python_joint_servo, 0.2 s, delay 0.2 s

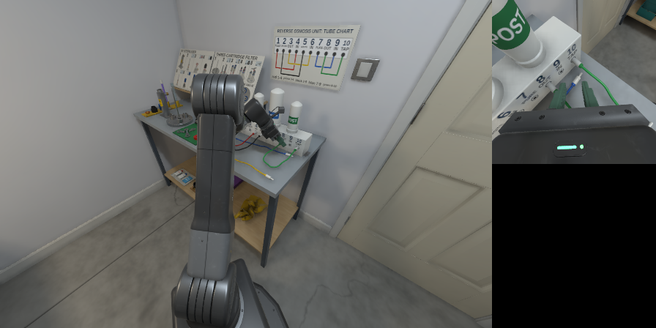R joints 30 41 71 -45 64 95, 499 -471 84, -18 -63 -76, -96 27 0, 30. Torso joints 279. Camera -89 -34 512, 72 -30 -62, -38 -92 0
arm.servo_j([0.526, 0.721, 1.240, -0.780, 1.114, 1.653])
arm.gripper.move(0.030)
torso.move(0.279)

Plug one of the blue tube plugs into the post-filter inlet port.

arm.servo_j([0.533, 0.784, 1.156, -0.769, 1.222, 1.739])
